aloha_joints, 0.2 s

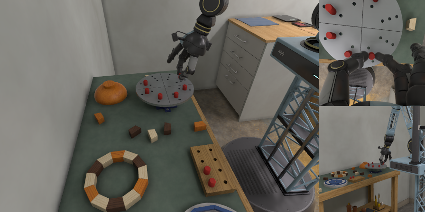R joints 14 21 4 139 24 1 48, 561 -82 115, 33 -3 -94, 13 -99 8, 14, tips 0 -20 175, 30 99 174, 0 17 178, -30 100 174. Torso joints 555. Base. Camera 693 597 490, -4 -78 -63, -100 6 -1
[0.238, 0.368, 0.067, 2.428, 0.416, 0.011, 0.834, 0.09, 0.000, -0.020, 0.175, 0.030, 0.099, 0.174, 0.000, 0.017, 0.178, -0.030, 0.100, 0.174, 0.555, 0.000, 0.000, 0.000]

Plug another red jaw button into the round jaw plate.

[0.252, 0.373, 0.081, 2.435, 0.415, -0.002, 0.833, 0.00, 0.000, -0.015, 0.174, 0.030, 0.099, 0.174, 0.000, 0.009, 0.175, -0.030, 0.099, 0.174, 0.555, 0.000, 0.000, 0.000]
